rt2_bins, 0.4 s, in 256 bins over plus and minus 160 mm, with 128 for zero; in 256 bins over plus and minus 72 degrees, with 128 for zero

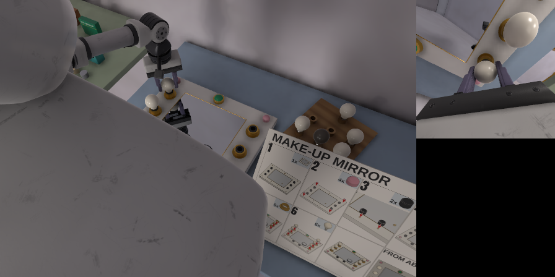R 653 302 80, 0 0 -100, -75 67 0, 44. Base. Camera 164 -209 787, 44 33 -83, 53 -85 -6

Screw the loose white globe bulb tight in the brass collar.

0 128 128 128 128 128 116 113 128 128 128
